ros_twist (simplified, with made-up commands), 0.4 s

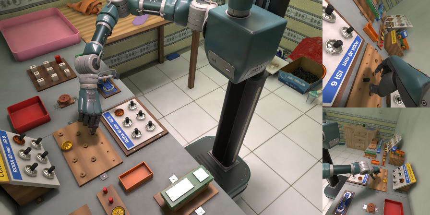R 579 -122 60, 36 2 -93, 15 99 7, 21, tips 15 22 124, 15 72 126, 6 44 74, -10 40 66, -21 39 59. Base. Camera 680 524 765, -37 -59 -71, -84 54 0

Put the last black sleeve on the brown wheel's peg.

twist: {linear: {x: 0.001, y: -0.005, z: -0.040}, angular: {x: -0.01, y: 0.01, z: 0.00}}
gripper: {position: 0.014}
thumb: {thumb_x: -0.001, thumb_y: 0.014, thumb_z: 0.000}
index: {index_x: 0.000, index_y: -0.012, index_z: 0.000}
middle: {middle_x: 0.000, middle_y: 0.000, middle_z: 0.000}
ring: {ring_x: 0.000, ring_y: 0.000, ring_z: 0.000}
little: {little_x: 0.000, little_y: 0.000, little_z: 0.000}
cmd_vel: {linear: {x: 0.000, y: 0.000}, angular: {z: 0.000}}
